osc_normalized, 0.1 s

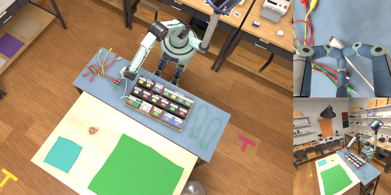R 430 -232 42, -31 -49 -82, 42 70 -58, 2, tips 0 -8 130, 10 4 132, -8 4 131. Base. Camera 1095 351 1626, -34 -18 -92, -52 85 2

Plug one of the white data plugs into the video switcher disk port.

[0.000, 0.000, 0.000, 0.000, 0.000, 0.000, 1.00, 0.000, 0.007, -0.004, -0.009, -0.004, -0.005, 0.008, -0.004, -0.004, 0.000, 0.000, 0.000]
